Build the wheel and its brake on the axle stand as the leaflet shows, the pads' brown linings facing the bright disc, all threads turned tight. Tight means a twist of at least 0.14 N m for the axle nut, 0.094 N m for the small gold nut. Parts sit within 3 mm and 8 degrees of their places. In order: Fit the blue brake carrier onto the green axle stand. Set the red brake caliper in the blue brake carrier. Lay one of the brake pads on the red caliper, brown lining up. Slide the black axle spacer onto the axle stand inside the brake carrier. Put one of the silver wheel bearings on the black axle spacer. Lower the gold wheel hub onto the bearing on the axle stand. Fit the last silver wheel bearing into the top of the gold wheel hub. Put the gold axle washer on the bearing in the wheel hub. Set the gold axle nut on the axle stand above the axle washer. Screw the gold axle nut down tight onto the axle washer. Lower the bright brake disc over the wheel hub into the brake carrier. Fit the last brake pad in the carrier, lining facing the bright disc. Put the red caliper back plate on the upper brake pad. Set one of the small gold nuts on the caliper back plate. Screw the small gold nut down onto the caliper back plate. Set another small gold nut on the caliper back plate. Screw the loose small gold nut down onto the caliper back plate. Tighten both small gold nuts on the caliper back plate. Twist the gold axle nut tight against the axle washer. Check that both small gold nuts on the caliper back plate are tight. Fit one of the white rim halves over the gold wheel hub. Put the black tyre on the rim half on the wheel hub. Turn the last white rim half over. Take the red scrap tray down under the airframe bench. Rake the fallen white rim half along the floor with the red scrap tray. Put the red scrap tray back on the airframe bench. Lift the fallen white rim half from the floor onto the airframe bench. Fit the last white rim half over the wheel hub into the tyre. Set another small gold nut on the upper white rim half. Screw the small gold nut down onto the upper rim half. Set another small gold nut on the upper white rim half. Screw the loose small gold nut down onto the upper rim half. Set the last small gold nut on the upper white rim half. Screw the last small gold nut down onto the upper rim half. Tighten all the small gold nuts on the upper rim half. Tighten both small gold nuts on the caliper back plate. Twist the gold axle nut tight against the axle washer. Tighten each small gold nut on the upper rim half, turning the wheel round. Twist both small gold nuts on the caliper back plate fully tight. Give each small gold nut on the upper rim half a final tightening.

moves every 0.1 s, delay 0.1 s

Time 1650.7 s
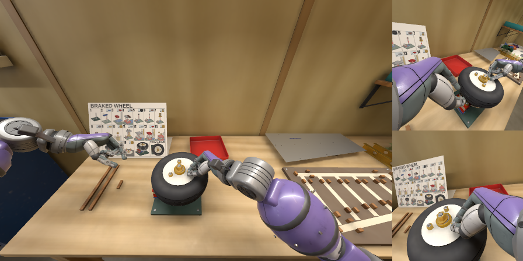C535 R497588324428569508510500599000t517537623i517553624m507545563r490543556e585590259 L440573324567567468457500410009t515470625i515436625m506456574r490460566e379546247 E500534

R500502500
R500502501500501500500
hold
hold
Rt504527488i505473485m500500499
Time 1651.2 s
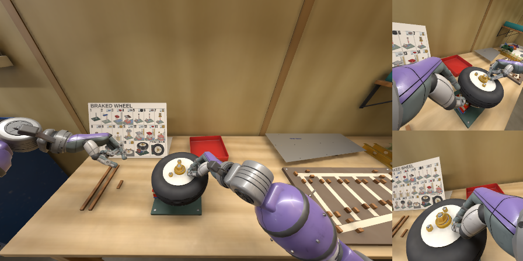C535 R497588324429569510514500599000t514539623i517553625m507545563r490543556e584592258 L440573324567567468457500410009t515470625i515436625m506456574r490460566e379546247 E500534

hold
Rt505524490i504475487m500499500
Rt505512496i502488494m500499504r500498503
Rt503497500i499504499m500498508r500499505
Rt503491502i498510501r500497507
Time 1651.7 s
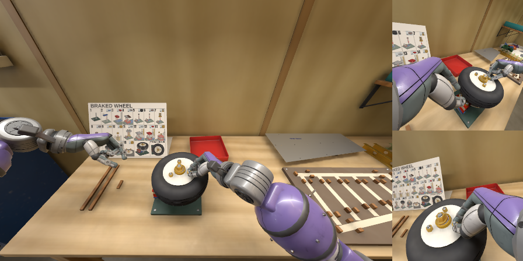C535 R497588324429569511514500599000t512539623i517554625m507544565r490542558e583592258 L440573324567567468457500410009t515470625i515436625m506456574r490460566e379546247 E500534

Rt503490502i498511501m499500506r500498507
Rt503490502i498512502m500500502r500499505
Rt502490501i497511501m500500502
Rt501494501m500500502
Rt500501500i498508501
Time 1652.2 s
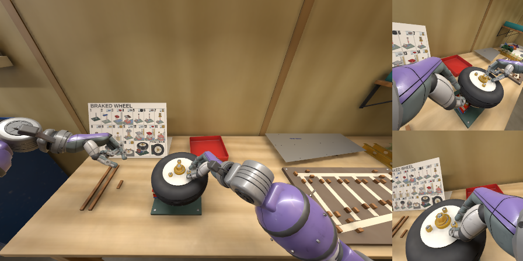C535 R497587324429569511514499599011t516527624i515563624m507543573r490540566e584592258 L440573324567567468457500410009t515470625i515436625m506456574r490460566e379546247 E500534

Rt499506499i499502501
Rt500511497i501495499m500500499r500500498
Rt500515496i502489497m500500497r500500497
Rt500515496i502487496m500500497r500500497
R499500501t499512497i501492498m500500497r500500497
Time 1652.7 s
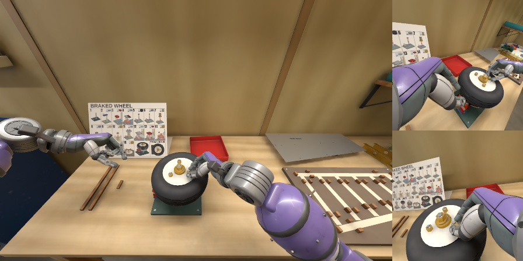C535 R497588324429569511514500599002t517534623i516558623m506543572r490540564e584592258 L440573324567567468457500410009t515470625i515436625m506456574r490460566e379546247 E500534

R499497501t498506498i500498499m500500497r500500497
R498495502500496500500t498504499i500499500m500500497r500500497
R498496502500490500500t500502500i500502501m500500497r500500497
R499498502500486500500t502501500i500503501m500500497r500501498
R499499502500484500500t502500500i499504501m500501499
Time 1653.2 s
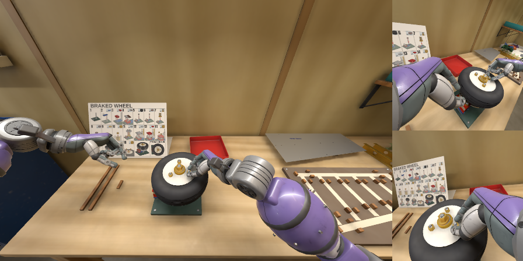C535 R497586324428570504505500600003t515534624i516559624m507543567r490540559e585590260 L440573324567567468457500410009t515470625i515436625m506456574r490460566e379546247 E500534

R499500502500484500500t500501500i499501500m500500501r500501501
R499500501500485500500t499495501i499503501m500500508r500498507
R499500501500488500500t499494501r500498507
Rr500500505
R500500500t500499500r500501502
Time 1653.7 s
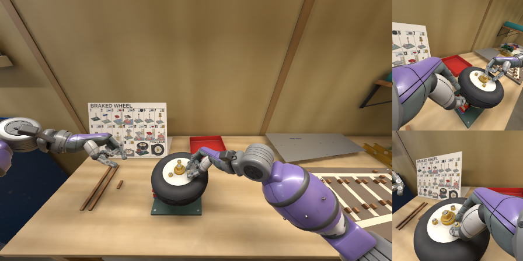C535 R496586324430570486480500598010t515529624i515564625m507543573r490539565e590584264 L440573324567567468457500410009t515470625i515436625m506456574r490460566e379546247 E500534

hold
hold
R501501500
R501503500
R501504500
R501504500
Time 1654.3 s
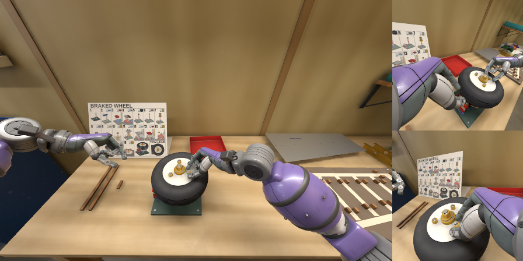C535 R496587324430570486480500598010t515529624i515564625m507544574r490540566e590584264 L440573324567567468457500410009t515470625i515436625m506456574r490460566e379546247 E500534

hold
hold
hold
Rt498500500
R499502500
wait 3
Rt498503500i500497500
Rt499505500i500495500
Rt499505500
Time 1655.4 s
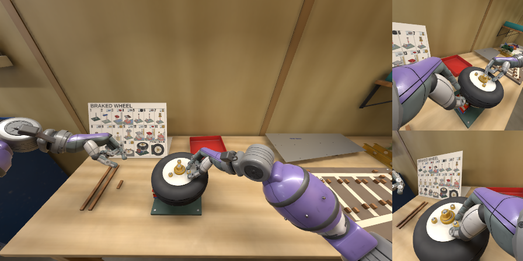C535 R496587324429569486480500598009t516530625i515563626m507544574r490540566e590584264 L440573324567567468457500410009t515470625i515436625m506456574r490460566e379546247 E500534

Rt499505500i501494500
Rt499505500i501494500
Rt499500500i501493500
Rt499504498i501495498
Rt499510497i501490496m500500498r500500498
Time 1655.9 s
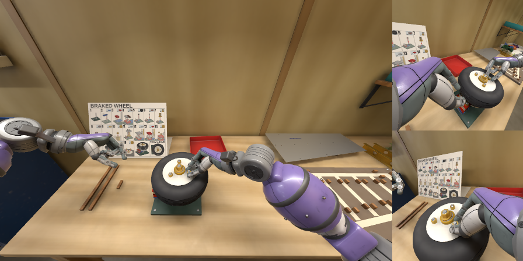C535 R496587324429569486480500598003t516533625i516558627m507544574r490540566e590584264 L440573324567567468457500410009t515470625i515436625m506456574r490460566e379546247 E500534

Rt500516495i502486494m500500497r500500497
Rt500516495i502485494m500500497r500500497
Rm500500497r500500497
Rm500500497r500500497
Rm500500497r500500497
hold
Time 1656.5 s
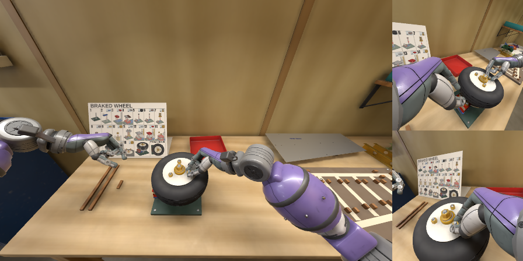C535 R496587324429569486480500598001t516535624i516558626m507544569r490540562e590584264 L440573324567567468457500410009t515470625i515436625m506456574r490460566e379546247 E500534

Rm500500497r500501497
hold
Rt500518493i503482493m500500497r500501498
R500502499500502500500t502528488i505473487r500501498
R500502499500504500500t502530486i506470485m500501498
R500502499500507500500t503530486m500501498r500501499
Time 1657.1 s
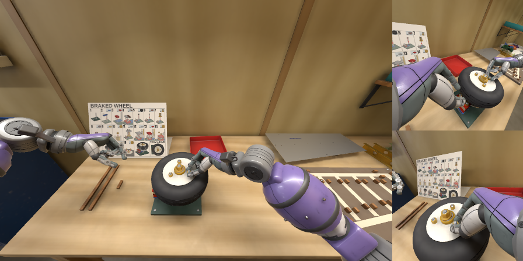C535 R496587324429569487482499598000t516536624i516557626m507544565r490542557e590584263 L440573324567567468457500410009t515470625i515436625m506456574r490460566e379546247 E500534

R500502499499509500500i506470484e497505495
R500502499499510500500
R499502499500511500500
R499502498500512499500
R500502498500512499500
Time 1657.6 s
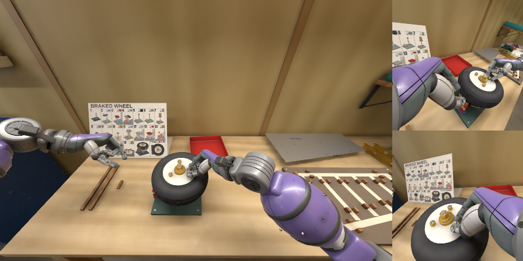C535 R496587324428569499498500600000t516536624i516558626m507545563r490543556e588587261 L440574324567567468457500410009t515470625i515436625m506456574r490460566e379546247 E500534

R500502500500508500500
R500502501500504500500
hold
R500503500t502525488i505475487
hold
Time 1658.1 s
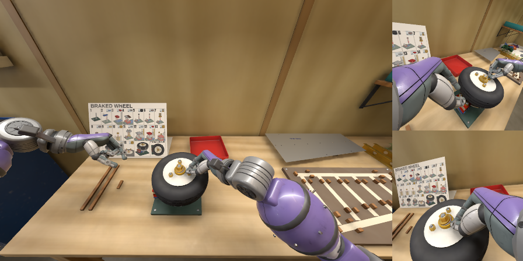C535 R496586324428569506508499600000t521544622i517550623m507545563r490543556e585590260 L440574324567567468457500410009t515470625i515436625m506456574r490460566e380546247 E500534

Rt497519490i504479488
Rt496511495i503486493m500500502r500499502
Rt494496500i500501499m500499503r500498506
Rt492486503i498512502m499499509r500498508
Rt492486503i498513502m499499506r500498507
